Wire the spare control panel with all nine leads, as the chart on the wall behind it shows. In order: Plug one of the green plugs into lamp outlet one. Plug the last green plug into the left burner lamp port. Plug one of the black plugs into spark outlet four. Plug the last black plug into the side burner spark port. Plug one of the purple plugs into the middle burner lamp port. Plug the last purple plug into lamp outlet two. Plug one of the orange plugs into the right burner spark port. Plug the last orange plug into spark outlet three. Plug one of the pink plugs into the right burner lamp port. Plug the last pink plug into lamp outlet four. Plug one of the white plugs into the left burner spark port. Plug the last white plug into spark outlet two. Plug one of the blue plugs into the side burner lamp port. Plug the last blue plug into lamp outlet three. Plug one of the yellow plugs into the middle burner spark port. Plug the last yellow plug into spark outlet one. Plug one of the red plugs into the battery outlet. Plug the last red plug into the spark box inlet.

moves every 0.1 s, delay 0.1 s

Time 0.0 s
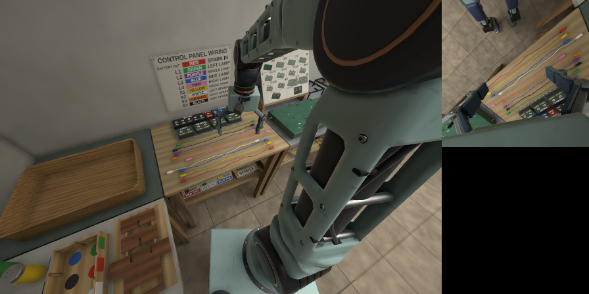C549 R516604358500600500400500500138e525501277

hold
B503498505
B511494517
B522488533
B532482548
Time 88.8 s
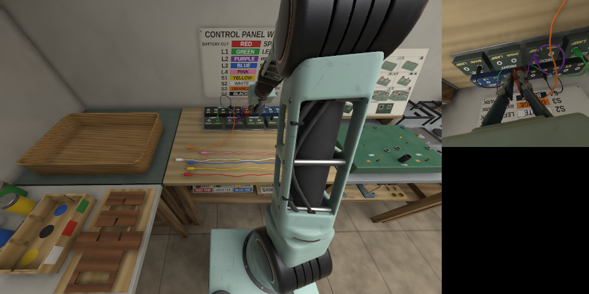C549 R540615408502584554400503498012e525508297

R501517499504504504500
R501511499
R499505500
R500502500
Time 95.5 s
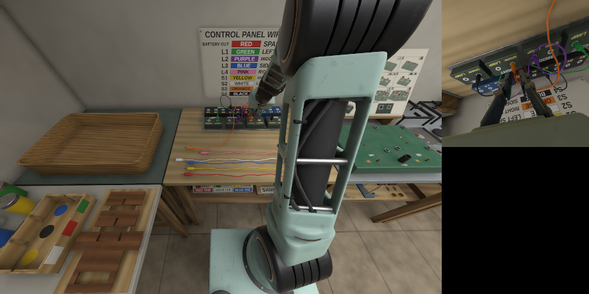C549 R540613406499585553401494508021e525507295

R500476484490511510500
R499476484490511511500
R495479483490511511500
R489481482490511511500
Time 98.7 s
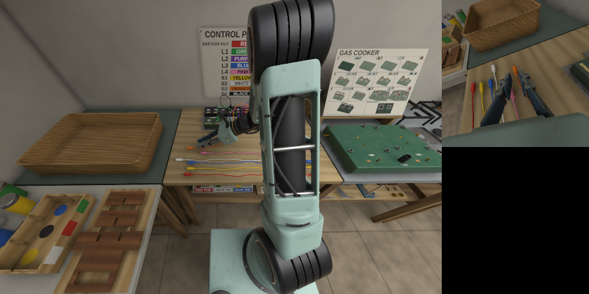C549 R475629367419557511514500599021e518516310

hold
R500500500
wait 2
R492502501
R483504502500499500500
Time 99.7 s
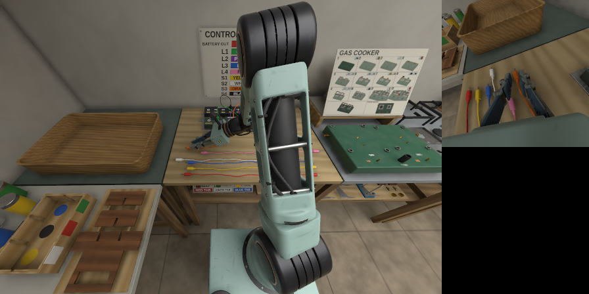C549 R465633368419557510512500599021e514519313

R499510500
R500507500
R500504500
hold
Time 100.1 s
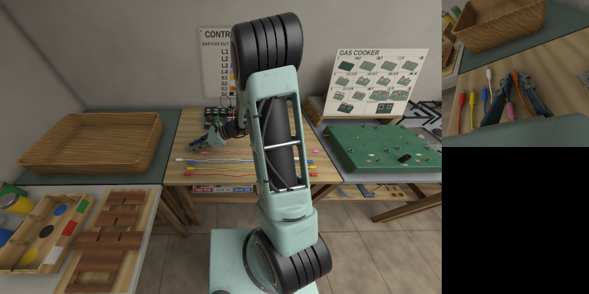C549 R464636368419557510513500599021e513521316

hold
R500502500500500499490
R500502500500500499490
R500502500500500500490
R500502501500500500485
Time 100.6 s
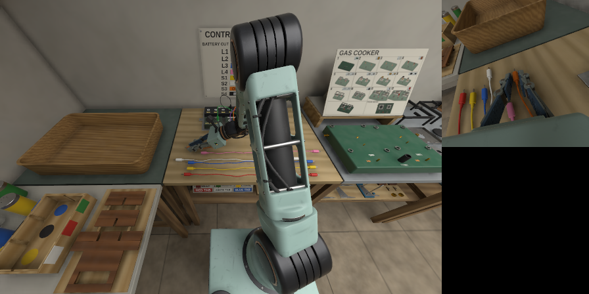C549 R464636368419557510512500599013e513521316

hold
hold
R501496501501499498500
R501486502503498497500e497490487
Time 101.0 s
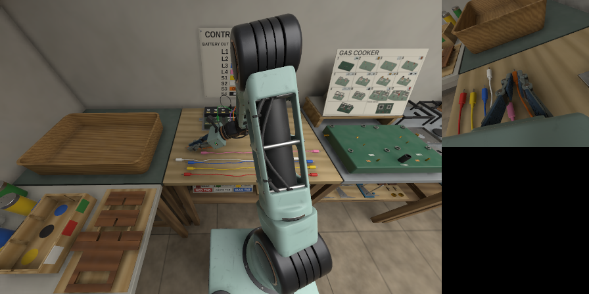C549 R464636368419557510512500599013e513521315

R501476503505495495500
R503472506507491491500
R507472510509489489500
R509473515510489489500
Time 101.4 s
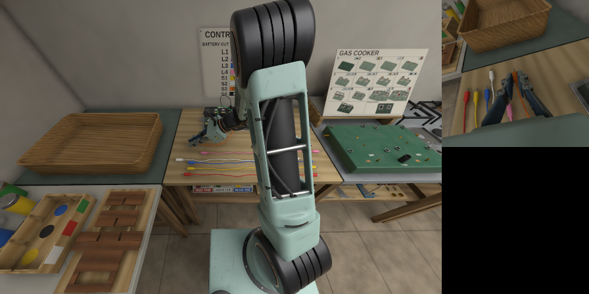C549 R465626370424565507502491600013e513514306

R510475518510489490500
R511478519510489489500
R512479521510489489500
R512480521510490489500
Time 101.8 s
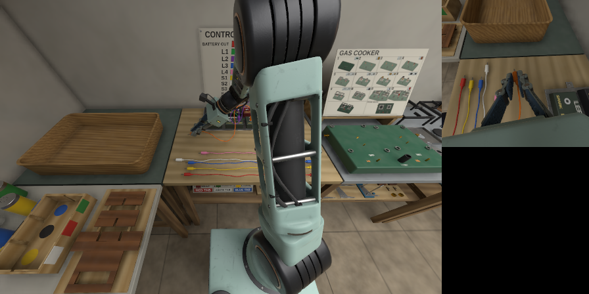C549 R470616378435576506482477596013e513512302

R512479522510489489500
R512479522510489489500
R512481522510489489500
R513483523510489489500
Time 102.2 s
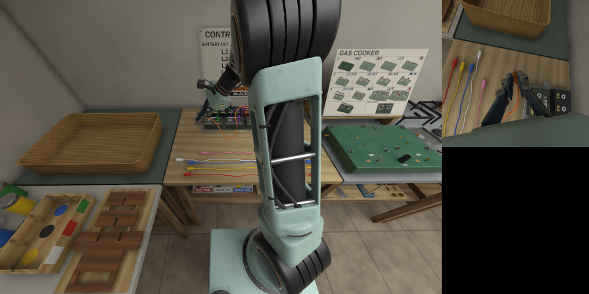C549 R475607387448585508462469587013e512512301

R514484524510489489500
R514486525510489489500
R514488526510490489500
R515490527510489489500
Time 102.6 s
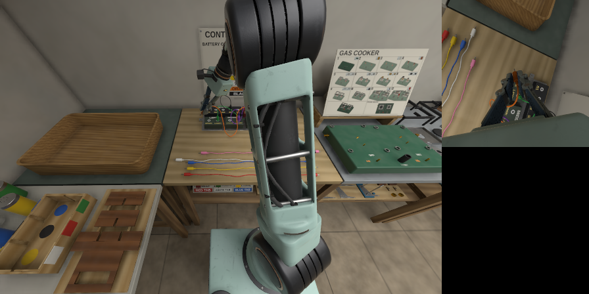C549 R481600398461591513443465574013e510514304

R516492528510489489500
R516494528511490489500
R516496528511489489500e493507508
R516498528510489489500
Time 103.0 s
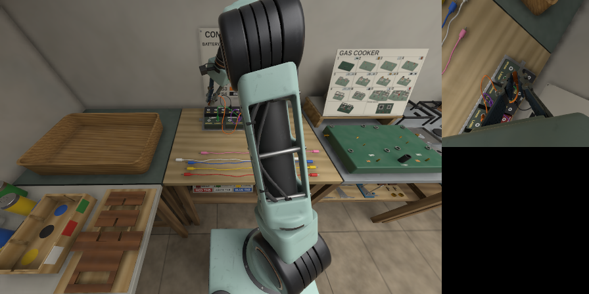C549 R489597410474594521426466558013e508517309

R516500529510489489500
R516500529511489489500
R515501527511490489500
R515505527511490489500
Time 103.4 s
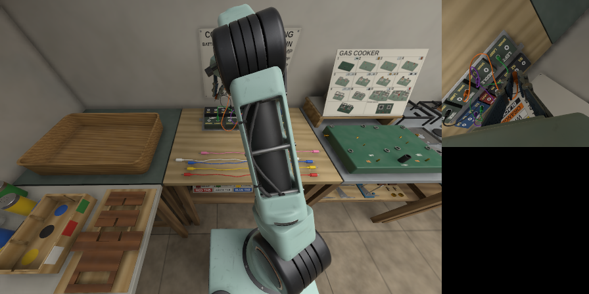C549 R496597422485594532412473539013e507521313

R514512525510489489500
R512519520510489489500
R508525513511489489500
R504529507511489489500
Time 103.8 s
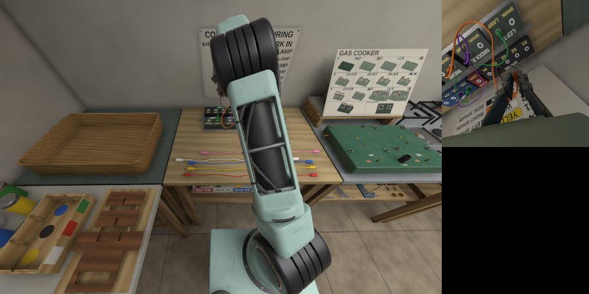C549 R502604432494590543403484520013e506523315

R501529503510490490500
R500529501509491490500
R500524499507493492500
R500518499504496495500
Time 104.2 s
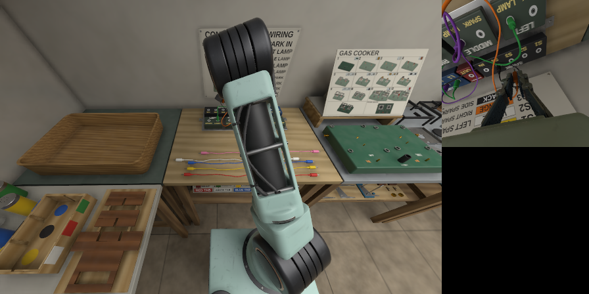C549 R502616434500583555400497504013e503523314

R500512499
R500506500
R500502500
hold
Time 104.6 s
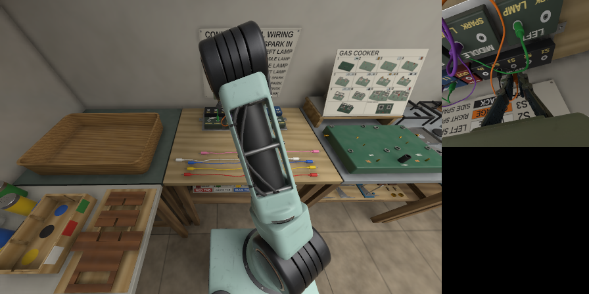C549 R502620434501582557400500502013e502524314

hold
hold
R501504500
R501507500501499500500
R500508499
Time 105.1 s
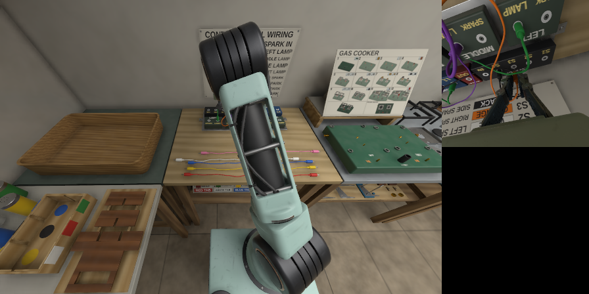C549 R503622434501582558400500501013e503524315

R500506499
R500506500
R500506500
hold
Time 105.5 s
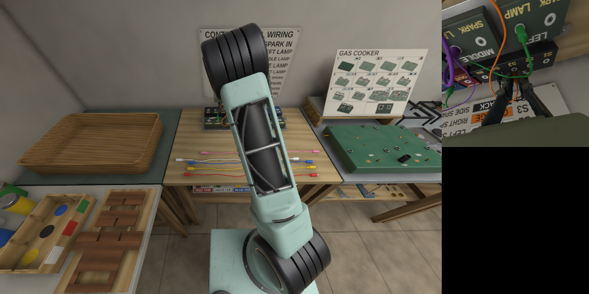C549 R503624434501581559400500501013e503525316

hold
R500508500
R500512500498500500500
R500515499497500500500
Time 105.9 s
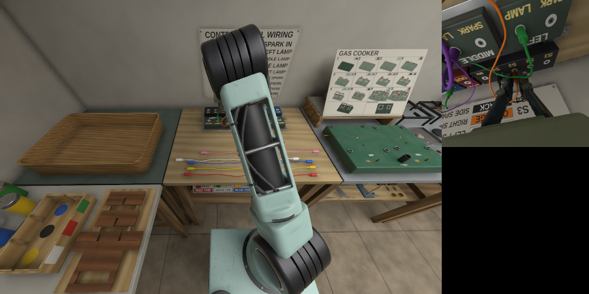C549 R503625434501581559400500501013e503525317

R500517498
R500517498497500500500
R500511499
R500505499497500500500
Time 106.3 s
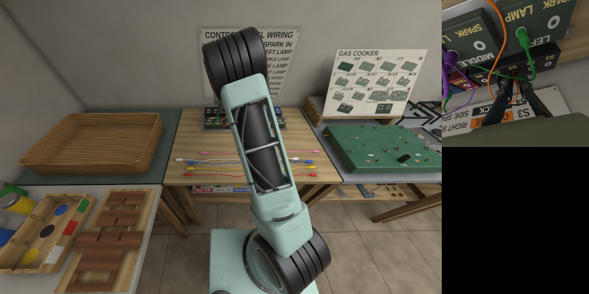C549 R503627434500581558400500501013e503526317

R500500499499500500500
R500498499
hold
R500500499
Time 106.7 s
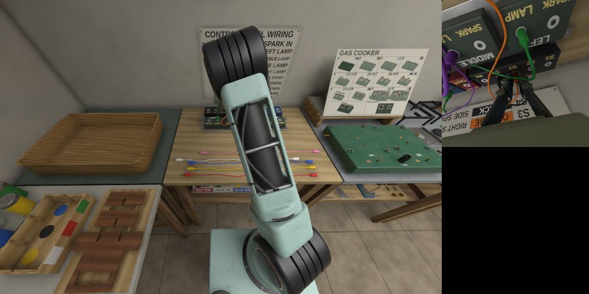C549 R503626434501582558400500501013e503526316

R500501499
R500502499
hold
hold
R500502500499500500510
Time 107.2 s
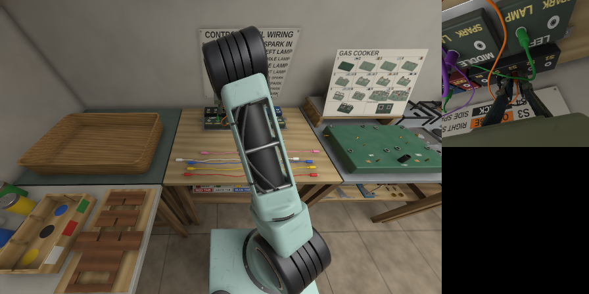C549 R503627434500581558400500501013e503526317

R500502500499500500508
hold
hold
R500495503
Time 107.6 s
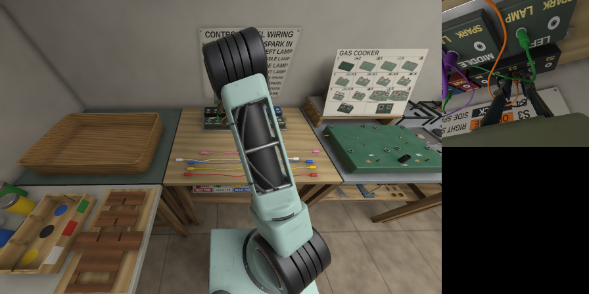C549 R503627434500582558400500501021e503526317

R500487508
R500477509499501501500
R500467505497503503500
R500461501495506506500
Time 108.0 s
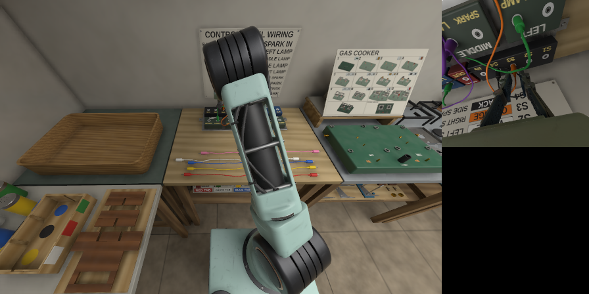C549 R503618437500583556400498503021e504525316

R500464499492509509500e502500500
R499469496489511510500e503503504
R498473491489511511500e507501504
R499476483489511511500
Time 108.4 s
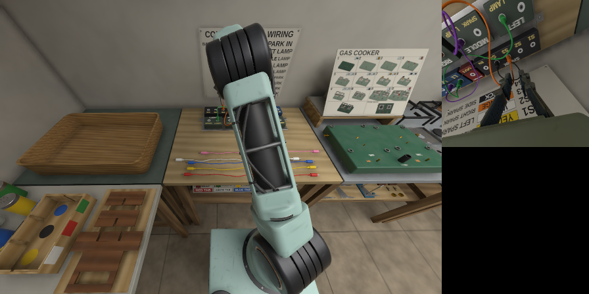C549 R502604434495590544403485519021e506525317

R499485475489510511500
R497495471489510511500
R497500468489511511500
R497501468489511511500
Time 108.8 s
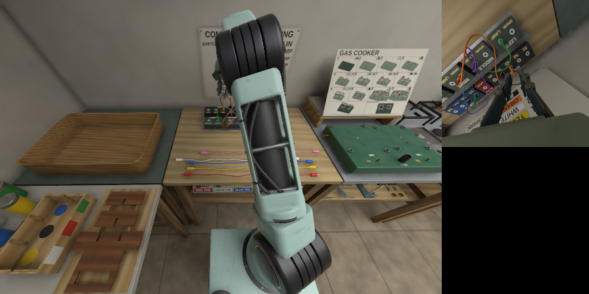C549 R501599422485594531411474538021e509521314

R497501468489511511500
R497502468488510511500
R496503468488510511500
R496504469489510511500
